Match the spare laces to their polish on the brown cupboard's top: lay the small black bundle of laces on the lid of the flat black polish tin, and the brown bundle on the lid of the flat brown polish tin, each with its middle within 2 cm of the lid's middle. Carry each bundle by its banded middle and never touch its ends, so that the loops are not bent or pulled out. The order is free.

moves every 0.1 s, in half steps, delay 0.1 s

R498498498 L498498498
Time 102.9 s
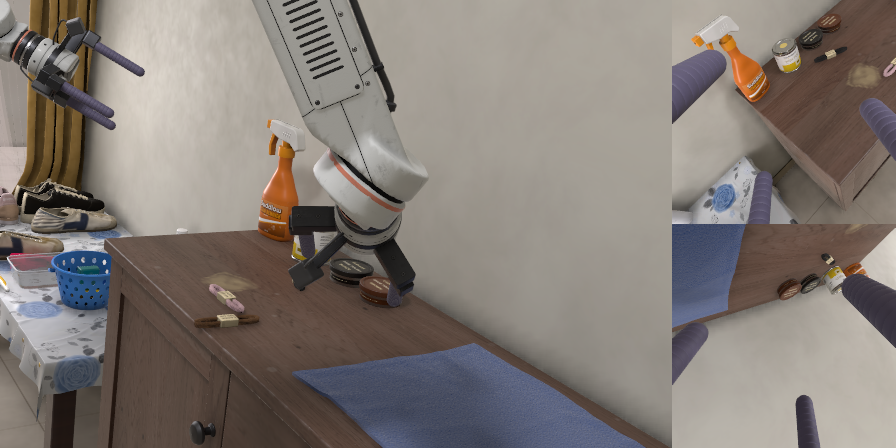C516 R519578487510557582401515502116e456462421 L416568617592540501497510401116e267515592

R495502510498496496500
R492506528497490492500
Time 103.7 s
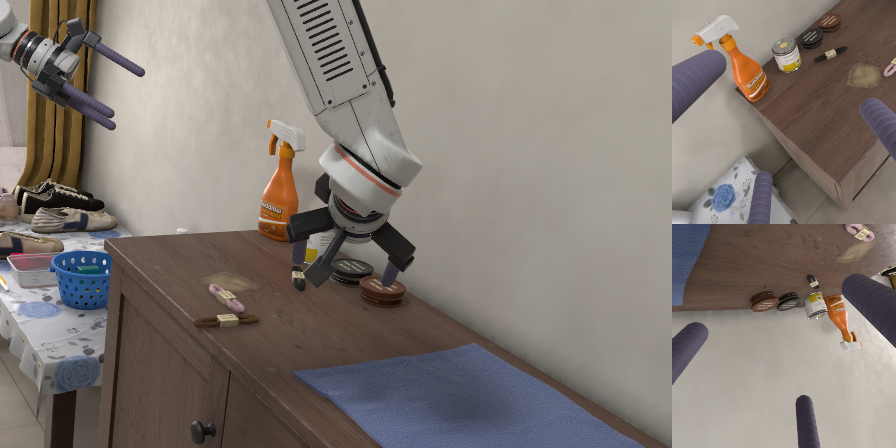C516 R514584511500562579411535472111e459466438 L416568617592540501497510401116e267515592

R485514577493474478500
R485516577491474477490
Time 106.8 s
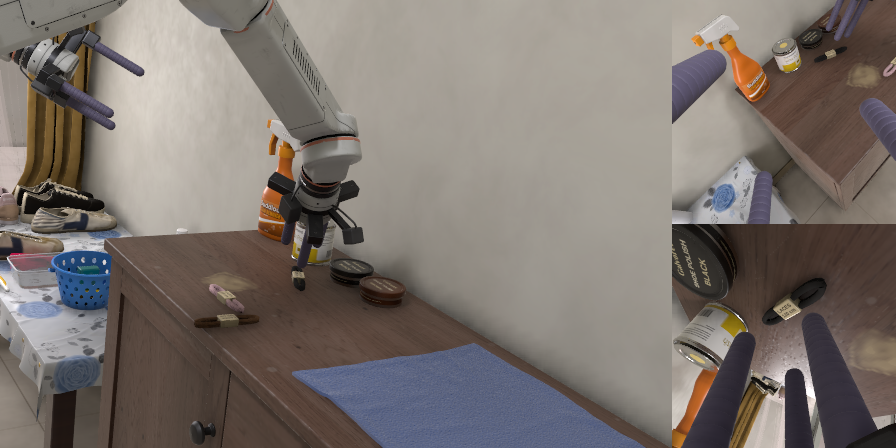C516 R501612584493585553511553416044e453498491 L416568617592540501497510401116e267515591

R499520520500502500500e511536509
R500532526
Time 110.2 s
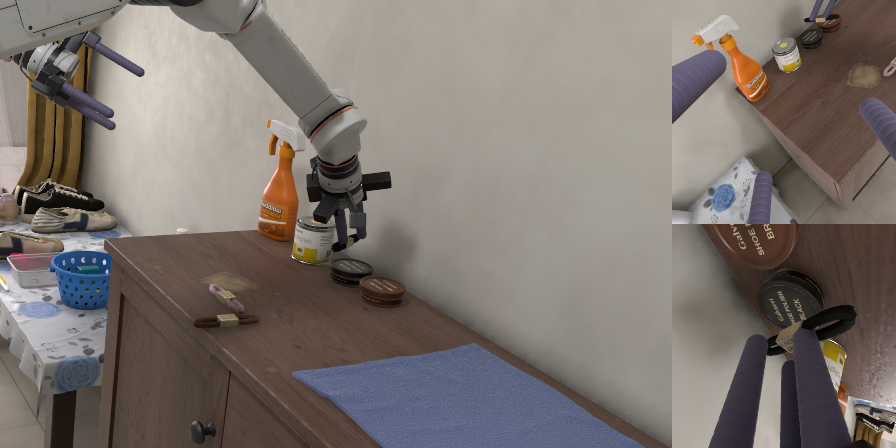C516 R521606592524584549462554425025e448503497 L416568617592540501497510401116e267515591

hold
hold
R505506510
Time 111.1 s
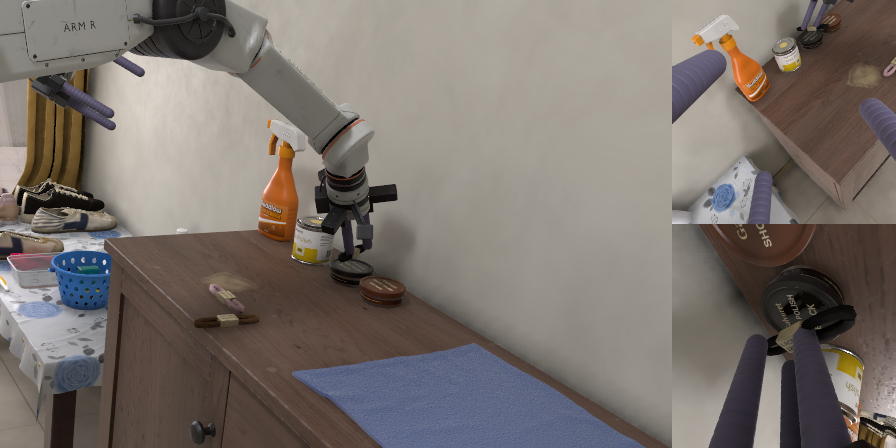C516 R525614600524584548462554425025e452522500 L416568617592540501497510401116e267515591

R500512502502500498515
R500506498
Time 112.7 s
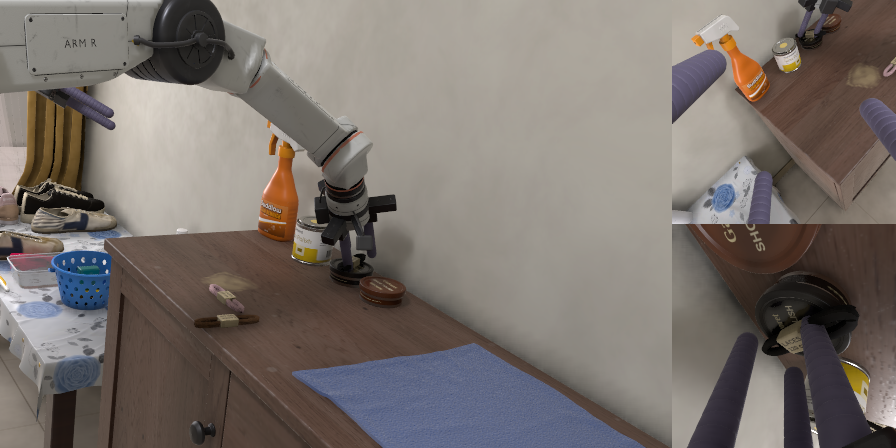C516 R526618601524584549462554425040e452525500 L416568617592540501497510401116e267514591

Le510486505
hold
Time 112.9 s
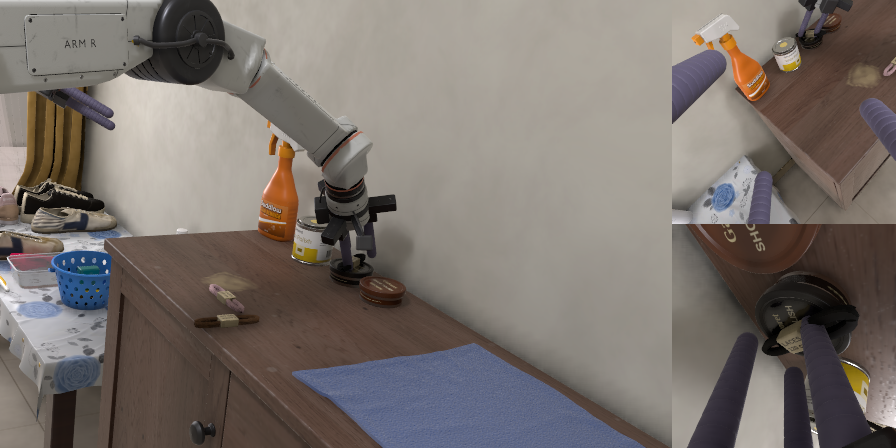C516 R526618601524584549462554425040e452525500 L416568617592540501497510401116e268512591

Le512486505
hold
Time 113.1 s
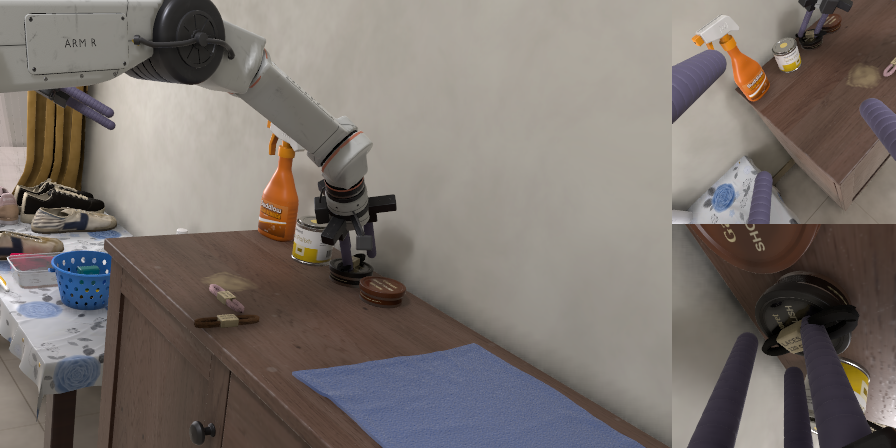C516 R526618601524584549462554425040e452525500 L416568617592540501497510401116e268510591

Le510486503
hold
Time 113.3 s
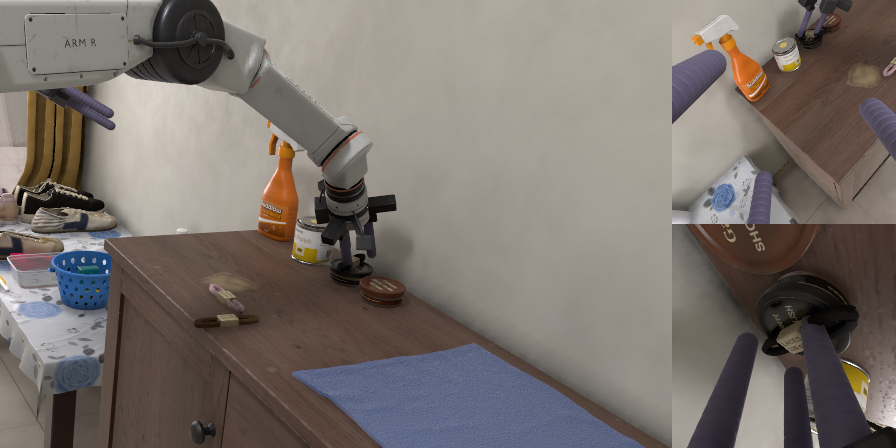C516 R526618601524584549462554425040e452525500 L416568617592540501497510401116e269509591

Le508486503
hold
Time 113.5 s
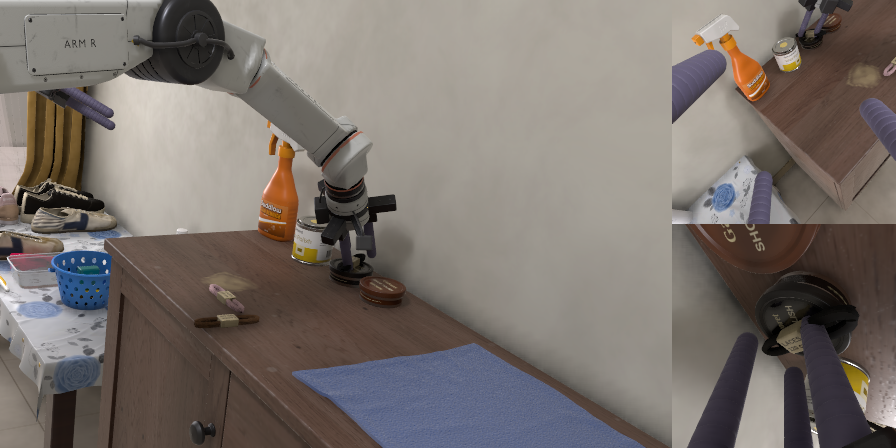C516 R526618601524584549462554425040e452525500 L416568617592540501497510401116e269507591

Le512490505
Le508484503
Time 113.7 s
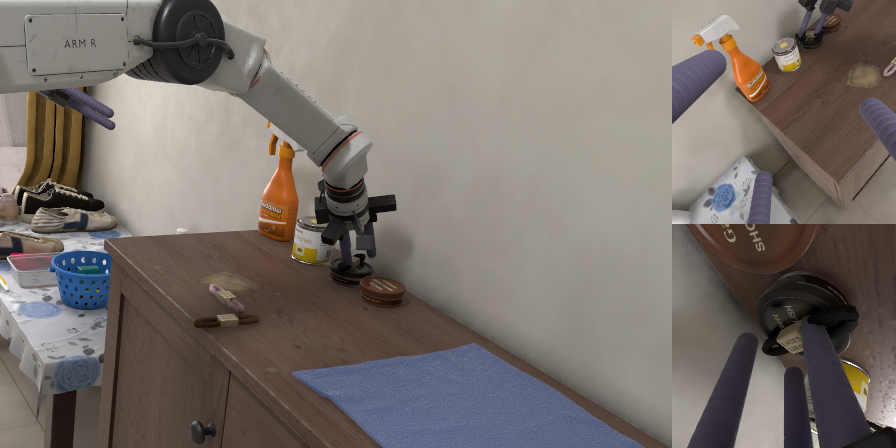C516 R526618601524584549462554425040e452525500 L416568617592540501497510401116e270506591

hold
Le510488503
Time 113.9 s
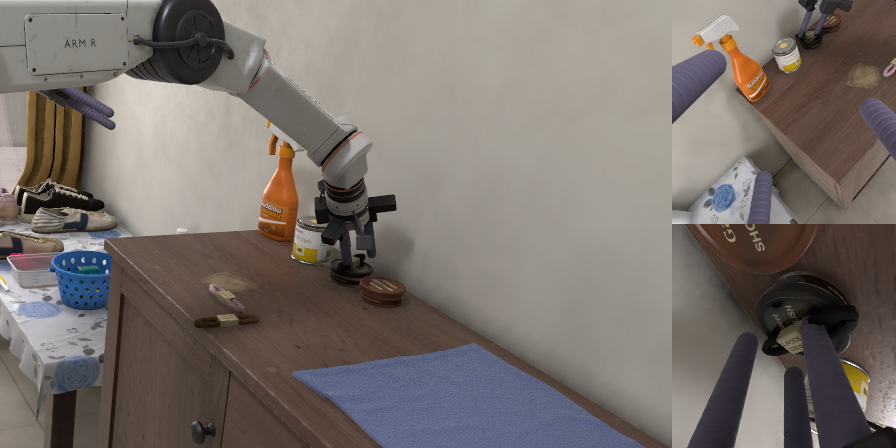C516 R526618601524584549462554425040e452525500 L416568617592540501497510401116e271504591

hold
Le510486503
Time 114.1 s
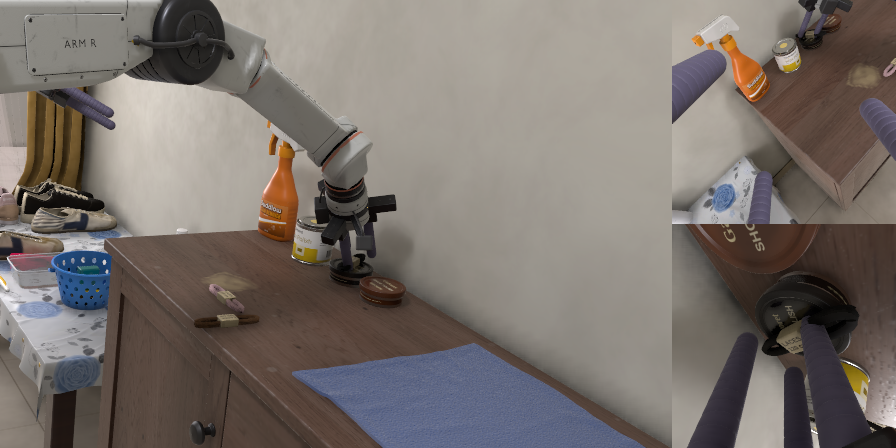C516 R526618601524584549462554425040e452525500 L416568617592540501497510401116e271503591

hold
Le510484503
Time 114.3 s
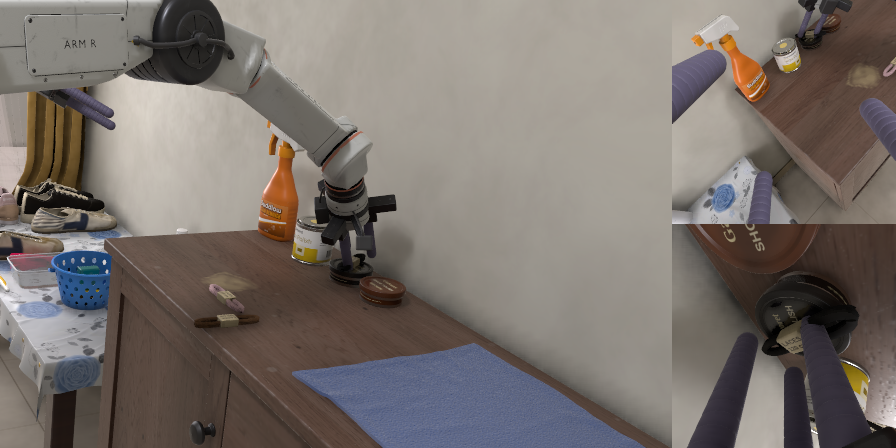C516 R526618601524584549462554425040e452525500 L416568618592540501497510401116e272501591

hold
Le514484503
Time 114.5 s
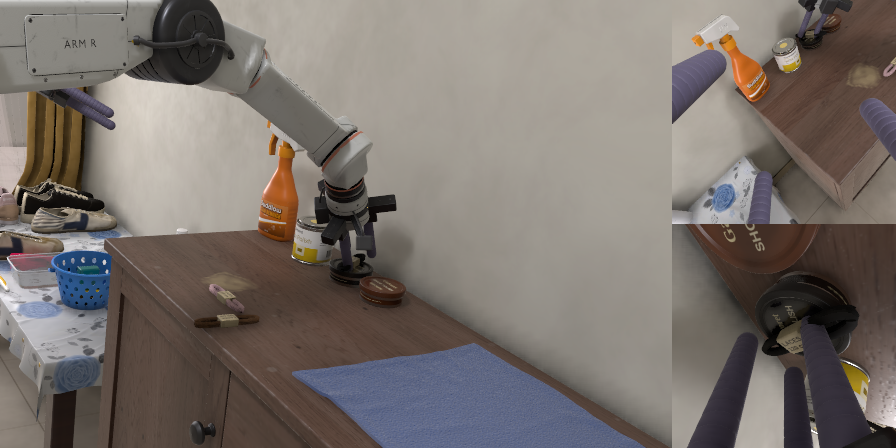C516 R526618601524584549462554425040e452525500 L416568618592540501497510401116e273499591

R498498496 L502500496
R497486492 L516502495494494502500
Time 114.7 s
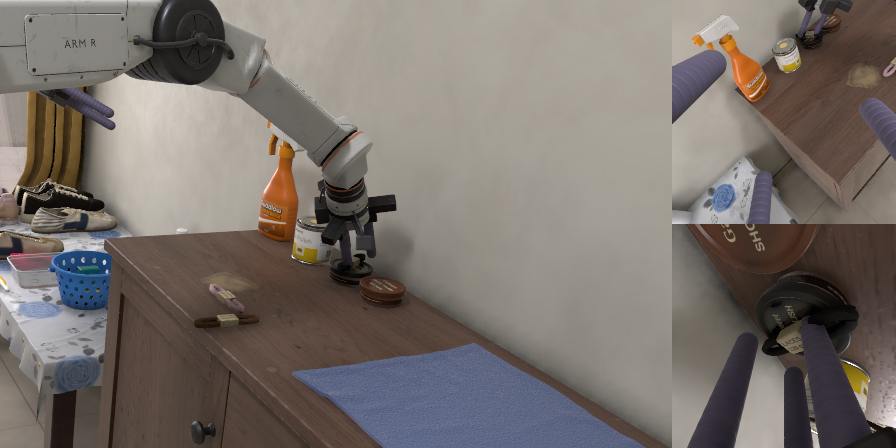C516 R526618601524584549462554425040e452525500 L416568618592540501497510401116e274498591

R493474487 L531506492488488501500
R495468484 L531508490488486501500
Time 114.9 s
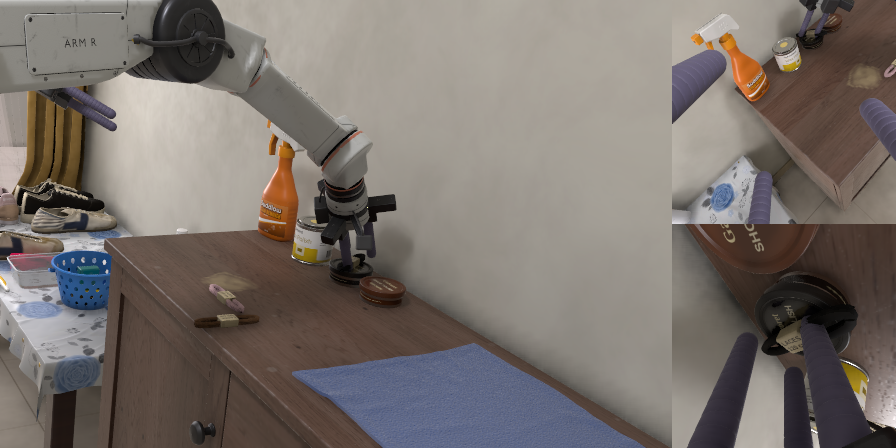C516 R525616600524584548462554425040e452521500 L419569617591541502500507400116e276500593

R493470482 L527506490490488499500
R493470482e505470488 L525504488492488499500
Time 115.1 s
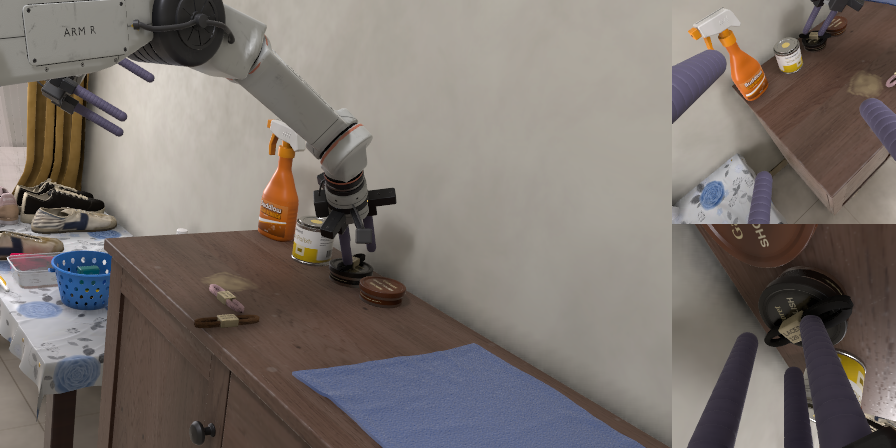C516 R525613599524584549462554425040e451516499 L423570616591541505505502400116e277504596

R493470482e507472486 L525504492492488499500e506554526
R491470479500500500504 L527506488490488501500e502580528
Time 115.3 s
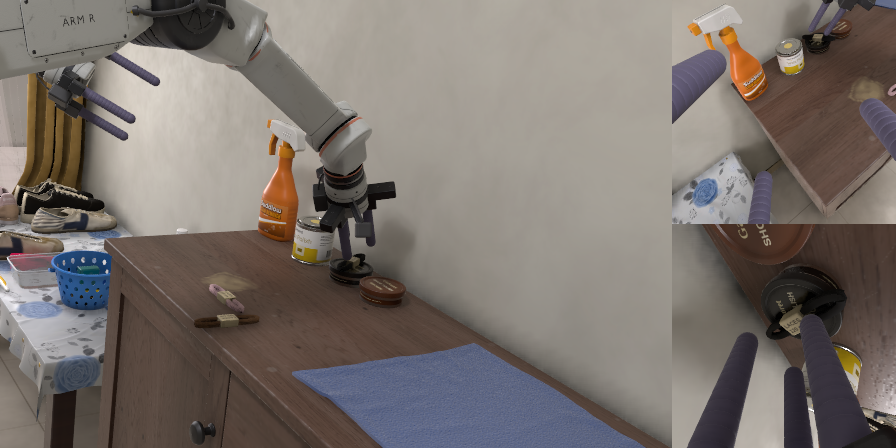C516 R524610597525584549462554425040e452511497 L426571616591541508509499400116e277509598

R489458461 L534512474484484503500
R486442441500500500508 L544516465480480503495
